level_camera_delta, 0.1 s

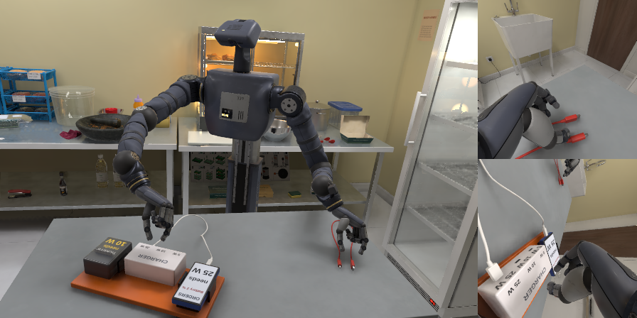R -191 534 778, 0 82 -57, 100 -1 -1, 10, tips 15 29 124, 15 65 125, 7 44 74, -10 40 66, -21 39 59. L 399 620 889, -9 82 -57, -99 0 15, 26, tips 15 -19 124, 15 -75 126, 6 -43 75, -10 -40 67, -21 -39 60. Base. Camera 666, 2 35 93, 100 -6 0

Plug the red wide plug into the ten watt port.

R500500500t500499500i500500500m500501499l500500500 L503511487500502500493t500496500i500506500m500499499r500500500l500500500 B500500500
